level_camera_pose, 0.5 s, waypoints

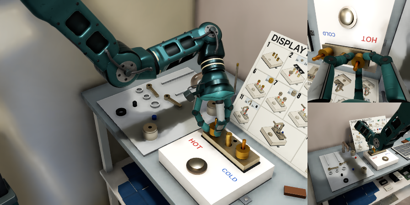R 142 606 700, 4 97 -24, -14 24 96, 29, tips 0 -22 152, 18 10 152, -22 13 151. Base. Camera 693, -2 59 80, 100 4 0
R535652425504597476486524596029t500500500i500500500m500500500 B500500500

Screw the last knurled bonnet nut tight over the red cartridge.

R536650425518597484428524565035t500496500i503502500m498501500
